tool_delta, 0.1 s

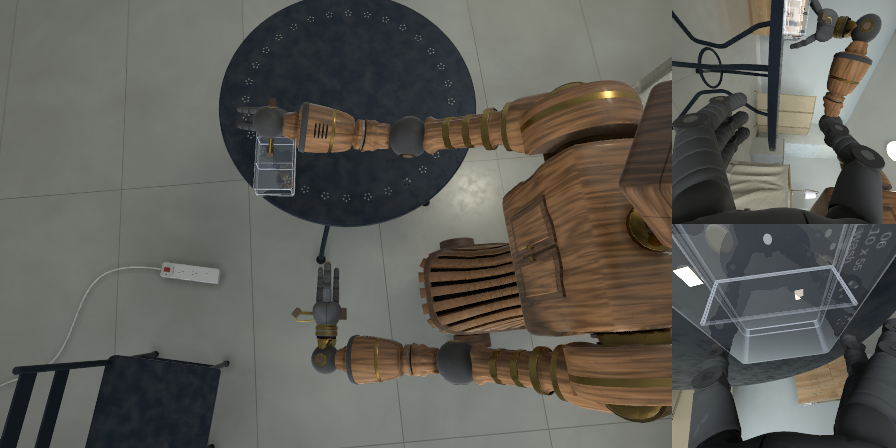R -180 1138 605, -6 86 50, -100 -7 1, 126, tips 0 -76 145, 23 103 129, 0 74 147, -23 103 129. L -27 1178 164, 2 0 100, 0 -100 0, 84, tips 0 52 145, 23 -50 147, 0 -50 147, -23 -50 147. Camera 1919, 0 97 25, 100 0 0

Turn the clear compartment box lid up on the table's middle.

R500501504500500500500t500500500i500500500m500500500r500500500 L500500501500500500501t500500500i500499500m500499500r500499500
